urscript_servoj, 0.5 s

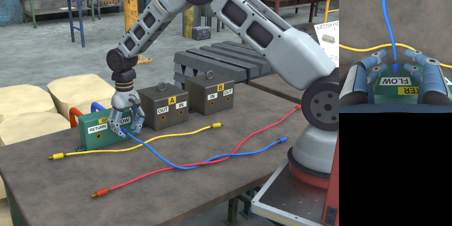R joints -2 49 87 1 45 -68, 883 22 904, -2 1 -100, 34 94 0, 38, tips 19 -26 147, 18 27 147, -18 27 147, -18 -28 147. Torso joints 472. Camera 86 911 1490, 52 -75 -40, -82 -57 -1
servoj([-0.0320, 0.8605, 1.5111, 0.0091, 0.7934, -1.1937])
rq_move(179)
set_thumb([0.019, -0.026, 0.147])
set_index([0.018, 0.027, 0.147])
set_middle([-0.018, 0.027, 0.147])
set_ring([-0.018, -0.028, 0.147])
set_torso([0.472])

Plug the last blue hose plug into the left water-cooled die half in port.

servoj([0.0084, 0.6513, 1.8553, 0.0163, 0.6517, -0.9841])
rq_move(181)
set_thumb([0.019, -0.027, 0.147])
set_index([0.018, 0.026, 0.146])
set_ring([-0.018, -0.026, 0.146])
